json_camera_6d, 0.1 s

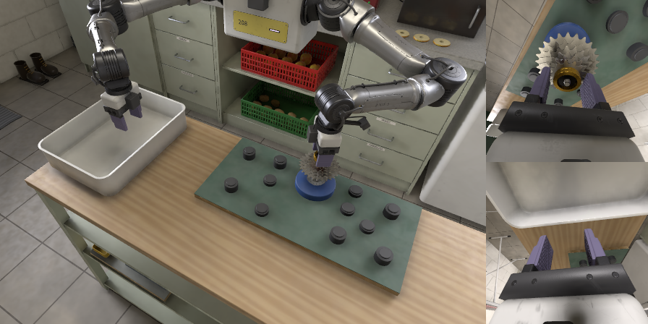R -331 -124 981, 0 69 72, 45 -64 62, 55. L 218 -21 940, 0 69 72, 1 72 -69, 53. Base. Camera 813, 0 -69 -72
{"right": {"position": [-0.331, -0.124, 0.981], "rotation": [-0.894, -0.325, 0.308, 0.448, -0.644, 0.621], "gripper": 0.055}, "left": {"position": [0.218, -0.021, 0.940], "rotation": [1.000, -0.009, 0.007, 0.011, 0.724, -0.690], "gripper": 0.053}, "base": [0.000, 0.000, 0.000]}

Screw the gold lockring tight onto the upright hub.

{"right": {"position": [-0.331, -0.124, 0.981], "rotation": [-0.894, -0.325, 0.308, 0.448, -0.644, 0.621], "gripper": 0.055}, "left": {"position": [0.218, -0.021, 0.940], "rotation": [1.000, -0.008, 0.007, 0.011, 0.724, -0.690], "gripper": 0.030}, "base": [0.000, 0.000, 0.000]}
